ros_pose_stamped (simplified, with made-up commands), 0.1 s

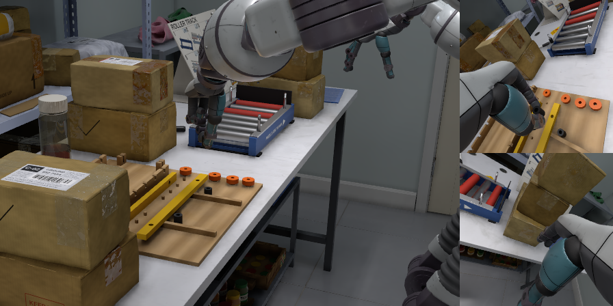R 304 -562 168, 0 0 -100, 94 -34 0, 119, tips 21 -14 152, 30 130 154, 6 130 155. L 587 196 149, 3 -3 -100, -69 73 -4, 4, tips 22 -40 153, 24 -75 155, 9 -54 84. Base. Camera 146 1513 617, 26 -90 -34, -96 -29 3
right_pose: {position: {x: 0.3036, y: -0.5622, z: 0.1677}, orientation: {x: 0.819, y: 0.574, z: -0.001, w: 0.002}}
right_gripper: {position: 0.1190}
right_thumb: {thumb_x: 0.0213, thumb_y: -0.0136, thumb_z: 0.1519}
right_index: {index_x: 0.0299, index_y: 0.1296, index_z: 0.1536}
right_middle: {middle_x: 0.0058, middle_y: 0.1303, middle_z: 0.1545}
left_pose: {position: {x: 0.5869, y: 0.1959, z: 0.1488}, orientation: {x: -0.370, y: 0.929, z: -0.020, w: 0.008}}
left_gripper: {position: 0.0036}
left_thumb: {thumb_x: 0.0217, thumb_y: -0.0405, thumb_z: 0.1531}
left_index: {index_x: 0.0238, index_y: -0.0745, index_z: 0.1550}
left_middle: {middle_x: 0.0087, middle_y: -0.0543, middle_z: 0.0841}
base: {forward: 0.0000, left: 0.0000, turn_left: 0.000}

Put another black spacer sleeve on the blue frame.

right_pose: {position: {x: 0.3042, y: -0.5623, z: 0.1671}, orientation: {x: 0.819, y: 0.574, z: -0.001, w: 0.001}}
right_thumb: {thumb_x: 0.0212, thumb_y: -0.0135, thumb_z: 0.1519}
right_index: {index_x: 0.0300, index_y: 0.1295, index_z: 0.1536}
right_middle: {middle_x: 0.0057, middle_y: 0.1302, middle_z: 0.1545}
left_pose: {position: {x: 0.5996, y: 0.1376, z: 0.1498}, orientation: {x: -0.402, y: 0.915, z: -0.020, w: 0.009}}
left_gripper: {position: 0.0000}
left_thumb: {thumb_x: 0.0227, thumb_y: -0.0475, thumb_z: 0.1511}
left_index: {index_x: 0.0248, index_y: -0.0675, index_z: 0.1530}
left_middle: {middle_x: 0.0087, middle_y: -0.0553, middle_z: 0.0812}
